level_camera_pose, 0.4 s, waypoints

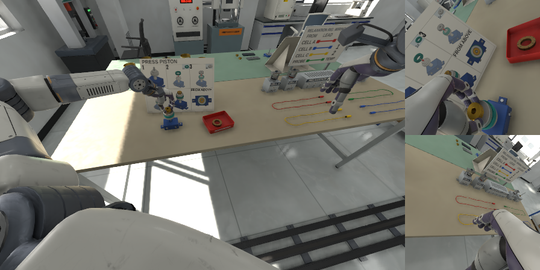R 384 234 353, 0 100 0, 37 0 93, 96, tips 15 -12 123, 21 106 124, 4 106 125, -13 107 122, -28 104 102. L -177 428 553, -1 100 0, -53 -1 -85, 24, tips 15 -27 124, 24 -66 125, 5 -66 125, -10 -43 56, -22 -42 51. Head 22 49. Camera 1372, 0 75 66, 100 0 0
R596559338500600500537500593096t500500500i500500500m500500500r500500500l500500500 L456607388499600500447499415024t500500500i500500500m500500500r500500500l500500500 E500500

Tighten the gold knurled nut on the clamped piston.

L456607389500600500407500463008t500484496i499508498m500508497
